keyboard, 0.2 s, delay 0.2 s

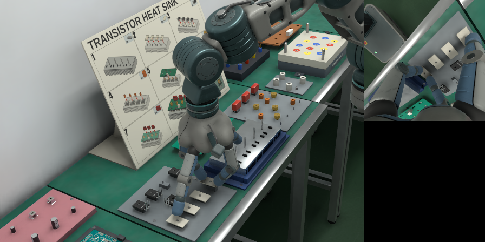R 17 620 813, 5 100 6, -84 1 55, 18, tips 0 -18 157, 118 0 143, 0 19 158, -118 0 143. Camera 659, -3 51 86, 100 6 0

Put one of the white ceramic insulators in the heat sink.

> d23 r23 w24 x15
